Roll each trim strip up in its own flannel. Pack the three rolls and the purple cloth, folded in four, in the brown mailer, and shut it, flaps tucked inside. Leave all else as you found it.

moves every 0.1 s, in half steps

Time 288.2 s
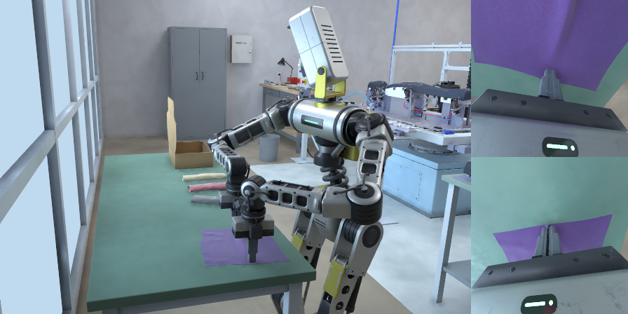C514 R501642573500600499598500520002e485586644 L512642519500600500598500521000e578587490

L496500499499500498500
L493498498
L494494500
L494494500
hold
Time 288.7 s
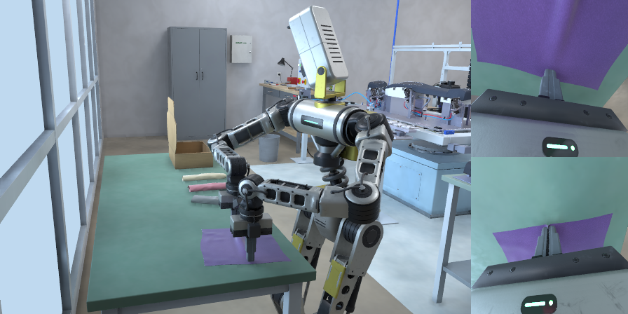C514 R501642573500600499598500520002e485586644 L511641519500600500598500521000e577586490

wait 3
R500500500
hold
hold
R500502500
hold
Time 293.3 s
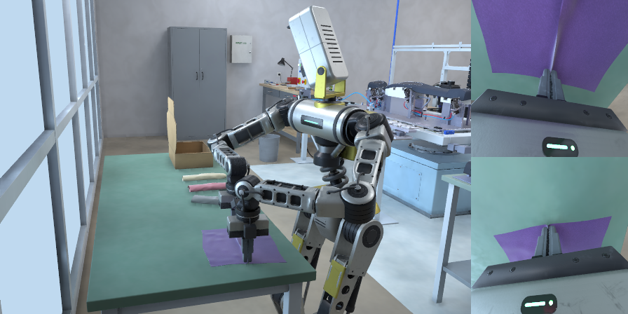C514 R501642573500600500598500520002e485586644 L509642519501600500599499517002e575587491

hold
L502510499499498498504
hold
L502508499501500497500
hold
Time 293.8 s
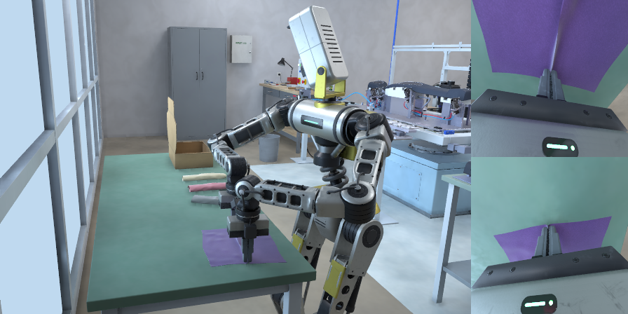C514 R501642573500600499598500520002e485586644 L509642519501600500599499517002e575587491

hold
hold
R500492500 L504500501
R500482500 L506490500
R502470499500502500500 L507474502498498501500
R504464501500504500500 L509460501499498503500
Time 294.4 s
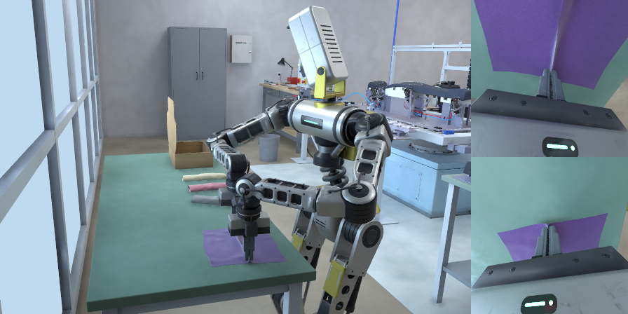C514 R501639573500600499598500520002e484585643 L510640519501600500598499517002e576586490

R507460502 L511458502
R507460502500502500500 L514458504
R507462502 L516460505500498500500
R510462503502498499500 L518462504500496500500
R514462504502496499500 L520462504500496500500
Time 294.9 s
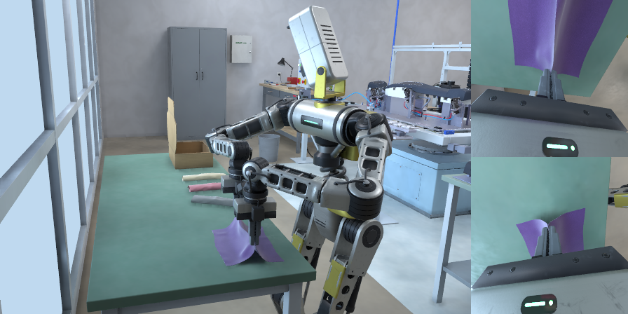C514 R503628574500600500598500519002e483581643 L514629520500600500598500519002e578582488

R514462504500494500500 L521462506499496498500
R515464506e490472497 L523464507499496498500
R516464505500496500500e488462496 L523464507500496500500
R518464504500496500500e491466492 L525466506500496500500e513476487
R518464504500496500500e491466492 L525466506502496499500e512468485
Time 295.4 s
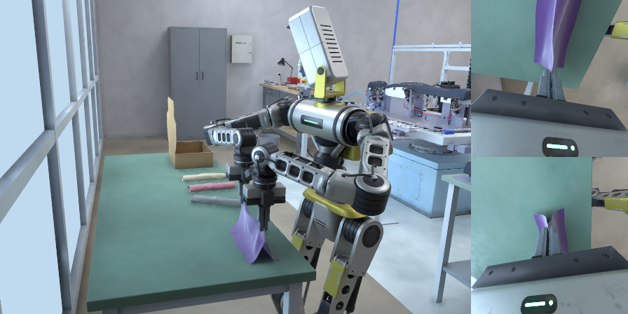C514 R507618575500600499597500523002e481573641 L520619522500600500597500523002e581578485

R519466506500496500500e491462492 L525466506502496499500e514468485
R519468506502496499500e494468494 L525468506500496500500e511472488
R518474504 L523476507500496500500e511474490
R514482504500498500500 L516484505e506480494
R507490502 L507492502
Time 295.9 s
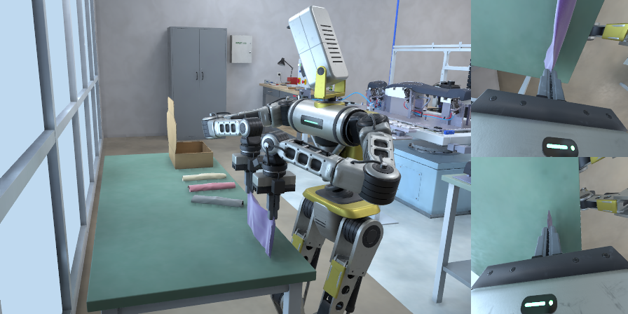C514 R512610576500600500597500526002e479567639 L527611524500600500597500526002e584571482

L503496501
hold
hold
hold
hold
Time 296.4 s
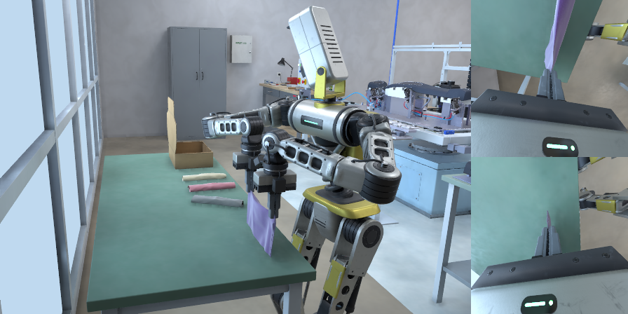C514 R512610576500600500597500526002e479567639 L527611524500600500597500526002e584570482

L500502500
hold
hold
hold
hold
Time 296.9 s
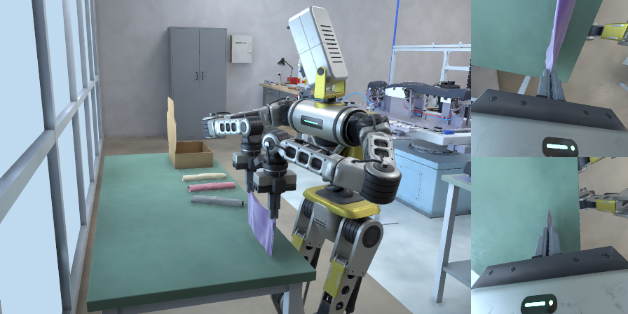C514 R512610576500600500597500526002e479567639 L527611524500600500597500526002e584570482

hold
hold
hold
hold
R493504498501500497500 L493502498499500498500
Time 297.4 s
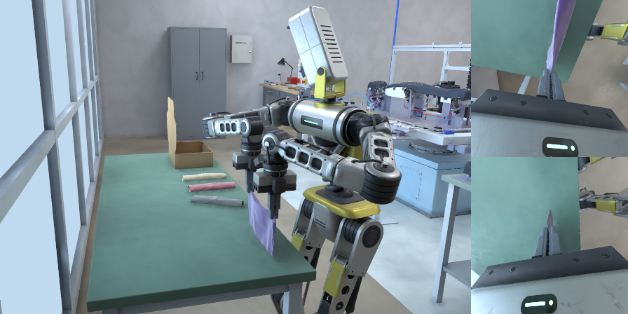C514 R512610576500600500597500526002e479567639 L527611524500600500597500526002e584570482

R486508496501498496500 L484504497501498496500
R479514494502498493500 L475510494502498493500
R474520492502500493500 L472514493502500493500
R472524493502500493500 L471518491500500494500
R472524493502500493500 L472522493501500496500
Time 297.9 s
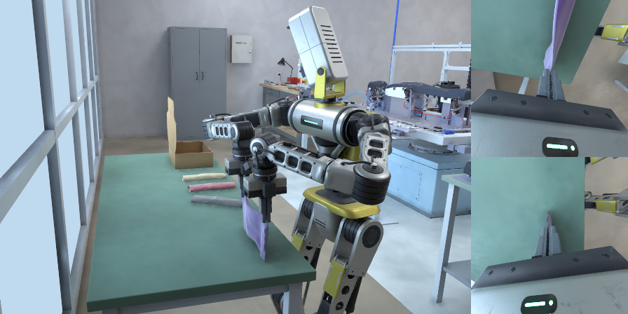C514 R507614575506600501596494527002e479569641 L521614522506600501596494527002e578572484

R472524493502500493500 L473526495502500495500
R474526492502500493500 L475528494502500493500
R475528494502500495500 L477528493502500493500
R477528495501500496500 L477528493501500496500
R479528494501500496500 L477530493501500496500
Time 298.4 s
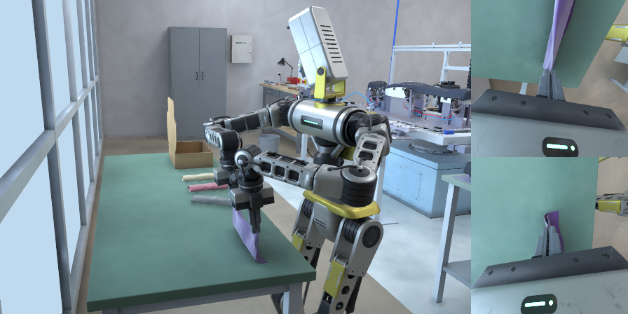C514 R500621573512599503596488527002e480572642 L514621520512599503596488526002e572575487

R479530494501500496500 L479530494501500496500
R479532494501500496500 L479530494501500496500
R479532494501500496500 L479532494501500496500
R479530494501500496500 L481532494501500496500
R481530494501500496500 L482532496501500497500
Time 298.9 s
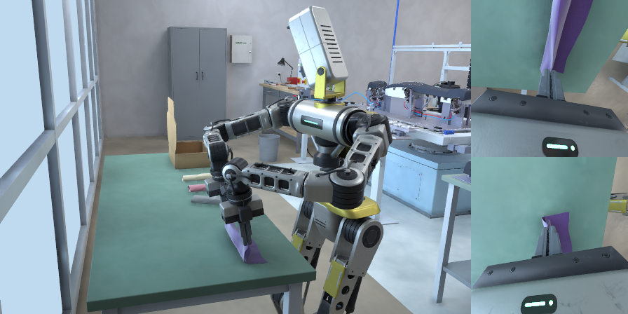C514 R494630571516599504595483526002e481575641 L508630519517599504595483526002e567578491

R481532494501500496500 L479530494501500497500
R481532494501500497500 L479530494501500497500
R481532494501500497500 L479532494501500497500
R482530496501500497500 L482532496501500497500
R484524497 L486526496
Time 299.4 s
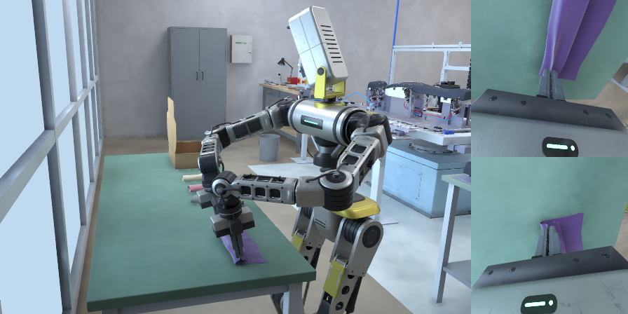C514 R489638570520598506594480526002e482579638 L503638517519598505594480526002e562580495

R489518498499500498500 L490518497499500498500
R495510498 L495510498
hold
hold
hold
hold
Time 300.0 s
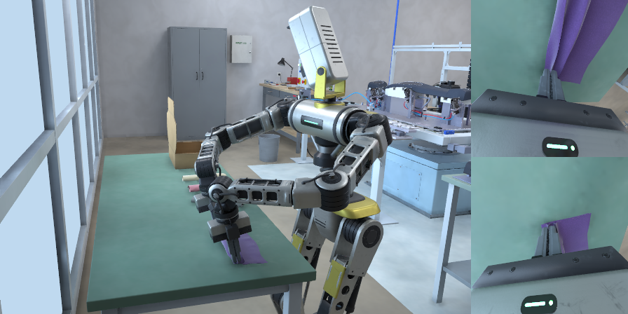C514 R487641569520598505594479526002e483579638 L502641517520598505594479526002e560581497

R496498499 L496498499
R491498499 L493496498
R489496498 L489494499
R486496496 L485496499
R484498495501502502500 L482498496
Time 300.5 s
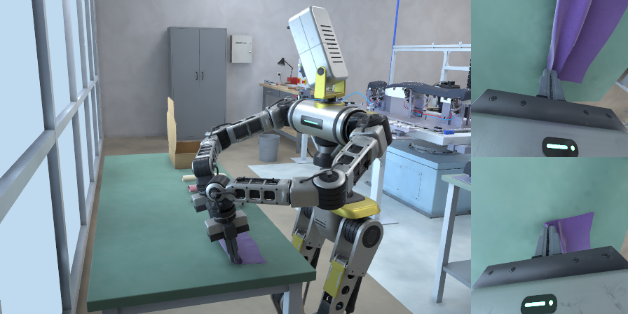C514 R485640569520598505594479526002e483579637 L499640517520598505594479526002e558580498

R484500495 L484498495
R484502495 L484500495
R484502497 L485502494
R486502496 L488504496
R490502497 L491504499
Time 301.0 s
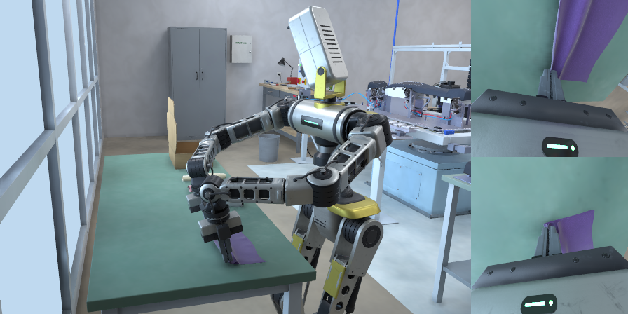C514 R481640568520598505595479525002e483578635 L495640515520598505594479526002e555580501

hold
hold
L500500500
hold
R500502500500500500516 L500500500502500499516
hold
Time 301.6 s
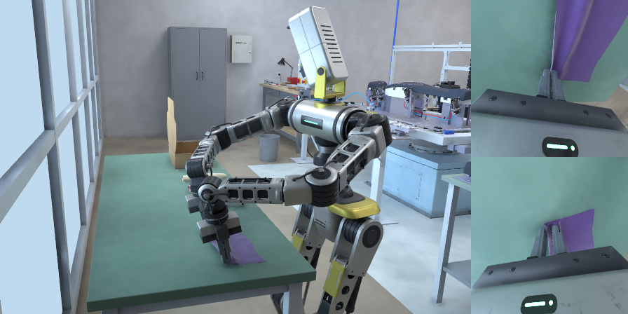C514 R480641568520598505595480525018e483578635 L495641515520598506594479526015e554580501

hold
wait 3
R493498498 L491498499499502503500
R489496498501500502500 L484494497498502507500
R489490498499498504500 L484484497497500510500
R489484498498498507500 L489472499498500511500
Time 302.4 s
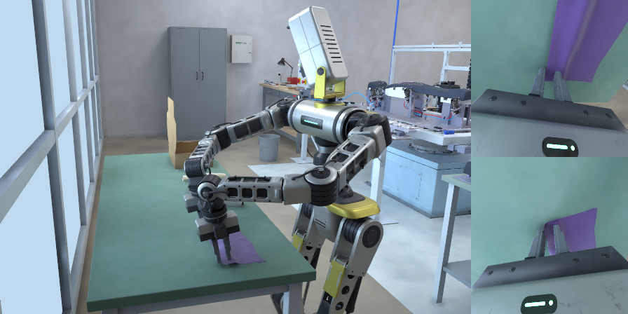C514 R478640567518598505595481526018e483577634 L492639515517599504595483525018e554579501

R490474501497500510500 L491460505496498514500
R495466504496500512500 L494454508496496514500e514482480
R496460508496498512500 L498458511497486510500e509480484
R497460510497494510500 L501468515498476505500
R498464513498490507500 L501474516497472503500
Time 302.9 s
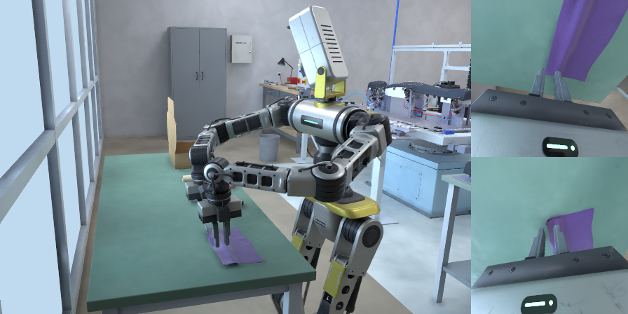C514 R477631568508600502595491528018e481573639 L491628517506600502593493535018e557575497

R502466518498484505500 L504474518498472505500
R505466526498482505500 L507476521498472505500
R509466531499482504500 L510480522497472503500
R510468535499482504500 L510484524497472503500
R510470537498482505500 L511488526499474504500
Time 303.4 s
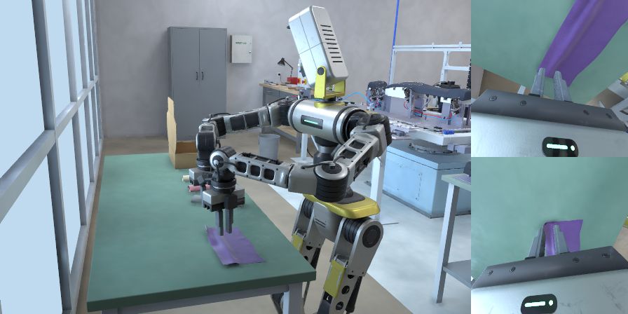C514 R478622575503600501590497543018e479568647 L493622523502600500581499559018e558575496

R509476533498486505500 L512494521499478504500
R508484525499490503500 L510496516499484503500
R505492513 L505498509500492500500
hold
hold
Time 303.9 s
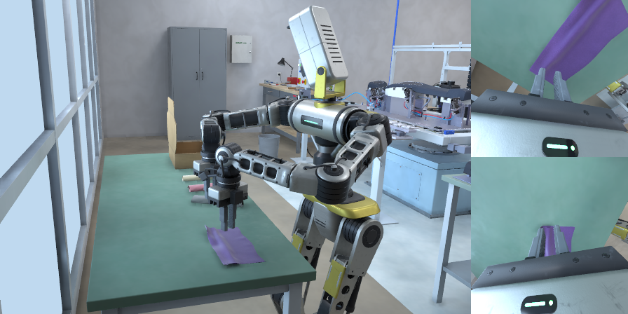C514 R480618581500600500586500550018e478566653 L495621527500600500573500568018e559576495

R500500500
L498502501500500500518
L499502504500494500500
L501502508500486500500
L501502515500478500500
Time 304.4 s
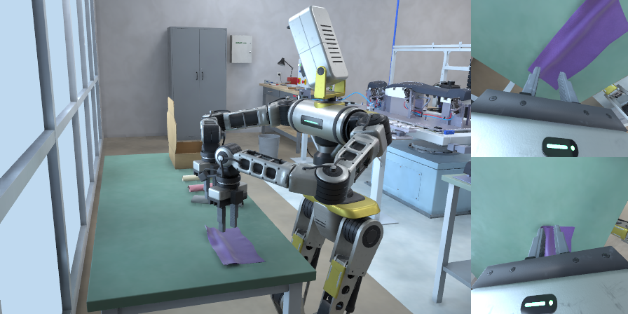C514 R480618581501600500586499550018e478566653 L495622528500600500568500573036e559576496

L500504519500472500500
L499508522500470500500
L501510521500470500500
L500510519500470500500
L500512519500468500500
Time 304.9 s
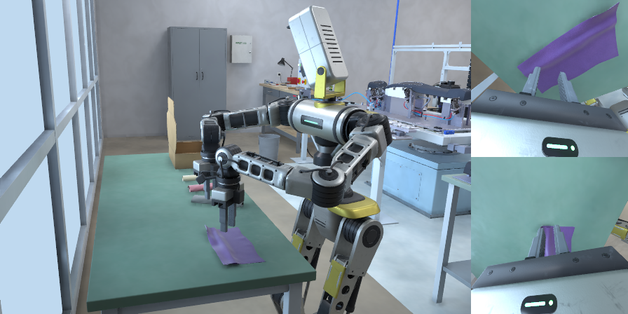C514 R480618581501600500586499550018e478566653 L495624533500600500545500589036e557579498

L502514518500468500500
L502516518500470500500
L501516516500470500500
L501518516500470500500
L501518515500470500500
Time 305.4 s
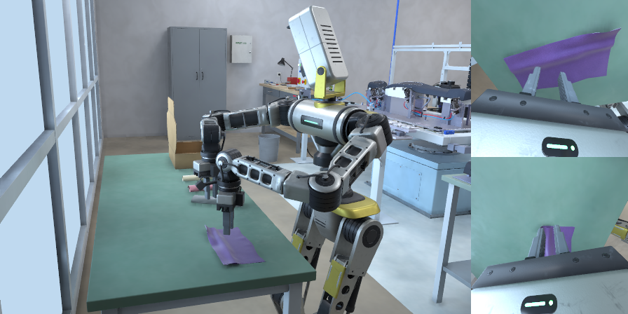C514 R480618581501600500586499550018e478566653 L495629538500600499517501599036e556583501

L501520515500468500500e498510507
L501520515502468499500
L501522515502470499500
L501526516500470500500
L503530516500470500500
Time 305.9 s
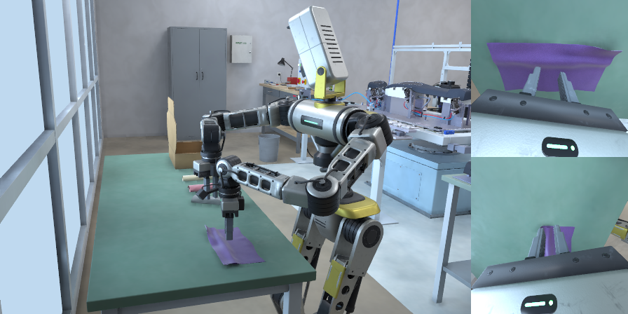C514 R480618581501600500586499550018e478566653 L495635542500600500488500599036e556587504

L502530512500470500500
L501530508500474500500
L499524504501484502500
L501520502
L502514499
